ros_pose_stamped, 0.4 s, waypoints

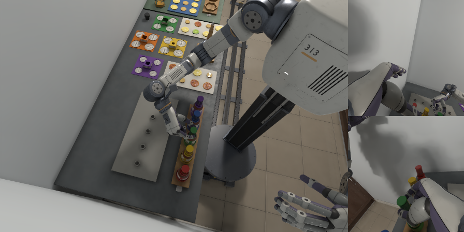R 365 -191 138, -48 69 -54, 82 57 0, 14, tips 16 27 124, 16 68 125, 7 45 63, -10 43 56, -22 42 51. L 425 113 414, -9 -85 -52, -85 34 -41, 96, tips 15 11 123, 21 -104 125, 4 -104 125, -13 -105 122, -28 -103 103. Base. Camera 662 -72 860, -37 -27 -89, -67 74 5
right_pose: {position: {x: 0.3648, y: -0.1907, z: 0.1375}, orientation: {x: -0.405, y: -0.779, z: -0.222, w: 0.425}}
right_gripper: {position: 0.0144}
right_thumb: {thumb_x: 0.0163, thumb_y: 0.0271, thumb_z: 0.1243}
right_index: {index_x: 0.0158, index_y: 0.0680, index_z: 0.1250}
right_middle: {middle_x: 0.0068, middle_y: 0.0449, middle_z: 0.0631}
right_ring: {ring_x: -0.0099, ring_y: 0.0427, ring_z: 0.0560}
right_little: {little_x: -0.0220, little_y: 0.0422, little_z: 0.0510}
left_pose: {position: {x: 0.4247, y: 0.1128, z: 0.4136}, orientation: {x: 0.405, y: -0.772, z: 0.410, w: 0.270}}
left_gripper: {position: 0.0960}
left_thumb: {thumb_x: 0.0151, thumb_y: 0.0109, thumb_z: 0.1234}
left_index: {index_x: 0.0211, index_y: -0.1037, index_z: 0.1249}
left_middle: {middle_x: 0.0040, middle_y: -0.1044, middle_z: 0.1253}
left_ring: {ring_x: -0.0125, ring_y: -0.1049, ring_z: 0.1216}
left_little: {little_x: -0.0282, little_y: -0.1032, little_z: 0.1029}
base: {forward: 0.0000, left: 0.0000, turn_left: 0.000}

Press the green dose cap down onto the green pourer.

right_pose: {position: {x: 0.3641, y: -0.1921, z: 0.1651}, orientation: {x: -0.412, y: -0.791, z: -0.208, w: 0.402}}
right_gripper: {position: 0.0207}
right_thumb: {thumb_x: 0.0152, thumb_y: 0.0217, thumb_z: 0.1242}
right_index: {index_x: 0.0153, index_y: 0.0715, index_z: 0.1249}
right_middle: {middle_x: 0.0068, middle_y: 0.0439, middle_z: 0.0701}
right_ring: {ring_x: -0.0099, ring_y: 0.0417, ring_z: 0.0600}
right_little: {little_x: -0.0220, little_y: 0.0412, little_z: 0.0540}
left_pose: {position: {x: 0.4246, y: 0.1129, z: 0.4136}, orientation: {x: 0.405, y: -0.772, z: 0.410, w: 0.271}}
left_thumb: {thumb_x: 0.0151, thumb_y: 0.0113, thumb_z: 0.1235}
left_index: {index_x: 0.0211, index_y: -0.1034, index_z: 0.1245}
left_middle: {middle_x: 0.0039, middle_y: -0.1046, middle_z: 0.1253}
left_little: {little_x: -0.0282, little_y: -0.1033, little_z: 0.1032}
